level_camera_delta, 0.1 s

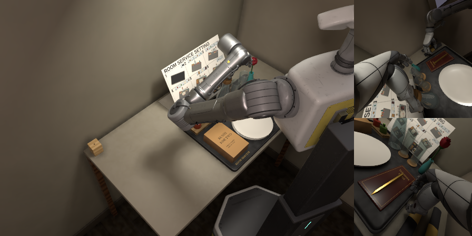R 601 1222 1166, -2 100 -7, -90 1 44, 42, tips 14 22 134, 25 81 135, 6 80 135, -11 81 132. L 299 987 1081, -1 100 0, -70 0 -71, 104, tips 8 17 129, 25 -119 131, 7 -119 131, -11 -120 127. Base. Camera 1282, 0 78 63, 100 0 0

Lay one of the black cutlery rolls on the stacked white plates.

R503500503500519500501t500499500i500500500m500501500r500500500 Lt500500500i500499500r500500501 B500500500
